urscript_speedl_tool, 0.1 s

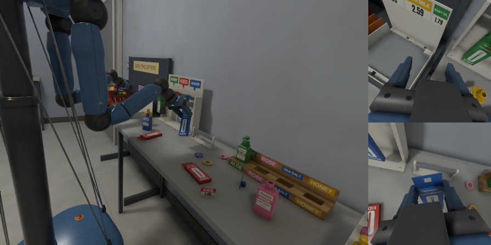R 32 245 981, 60 69 40, 74 -29 -60, 55. L -369 221 1396, 43 57 70, 85 0 -53, 74. Base. Camera 421, 3 28 96, 100 -10 0

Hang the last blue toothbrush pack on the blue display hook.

speedl(in_tool([0.080, -0.216, -0.015, -0.13, 0.44, 0.52]), a=5) # right
rq_move(114) # right
speedl(in_tool([0.000, 0.000, 0.000, 0.00, 0.00, 0.00]), a=5) # left
rq_move(55) # left
set_base([0.000, 0.000, 0.00])
